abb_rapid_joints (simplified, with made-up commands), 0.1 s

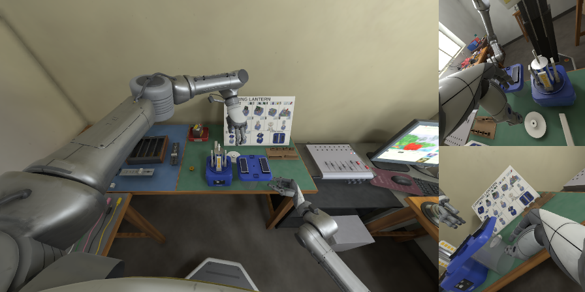R joints -10 36 -29 112 16 -4 91, 516 -184 72, 33 92 -21, 94 -34 0, 4, tips 16 36 134, 17 65 136, 7 47 80, -11 44 72. L joints 88 23 -81 53 132 -91 -101, 660 12 209, -2 0 -100, 83 55 -2, 75, tips 11 -5 134, 26 -96 135, 7 -96 135, -11 -43 71. Torso joints 787. Base. Head 8 46. Camera 135 9 684, 69 10 -72, 14 -99 0
T_ROB_R: MoveAbsJ [-10.4,35.6,-29.3,111.9,16.2,-3.6,91.4], v10, fine, tool0;
T_ROB_R: g_MoveTo 3.9;
T_ROB_R: Set_thumb [16.2,36.1,134.4];
T_ROB_R: Set_index [16.7,65.2,135.7];
T_ROB_R: Set_middle [6.8,47.3,80.4];
T_ROB_R: Set_ring [-10.7,43.6,71.6];
T_ROB_L: MoveAbsJ [88.1,22.6,-80.6,52.9,131.7,-90.9,-101.2], v10, fine, tool0;
T_ROB_L: g_MoveTo 74.8;
T_ROB_L: Set_thumb [11.2,-5.4,134.2];
T_ROB_L: Set_index [25.7,-96.5,135.4];
T_ROB_L: Set_middle [6.7,-96.3,135.5];
T_ROB_L: Set_ring [-10.7,-43.4,71.0];
Set_torso [786.6];
Set_base [0.0,0.0,0.0];
Set_head [7.9,45.9];

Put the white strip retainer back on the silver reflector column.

T_ROB_R: MoveAbsJ [-10.4,35.6,-29.4,111.8,16.2,-3.5,91.4], v10, fine, tool0;
T_ROB_R: g_MoveTo 3.6;
T_ROB_R: Set_thumb [15.6,36.2,134.3];
T_ROB_R: Set_index [16.3,65.2,135.7];
T_ROB_R: Set_middle [6.7,46.5,79.9];
T_ROB_R: Set_ring [-10.7,43.5,71.7];
T_ROB_L: MoveAbsJ [84.4,20.6,-81.5,48.4,130.9,-81.3,-95.1], v300, fine, tool0;
T_ROB_L: g_MoveTo 93.7;
T_ROB_L: Set_thumb [9.2,4.6,134.2];
T_ROB_L: Set_index [25.7,-107.5,135.4];
T_ROB_L: Set_middle [6.7,-107.3,135.5];
T_ROB_L: Set_ring [-10.7,-43.4,71.1];
Set_base [0.1,0.3,0.0];
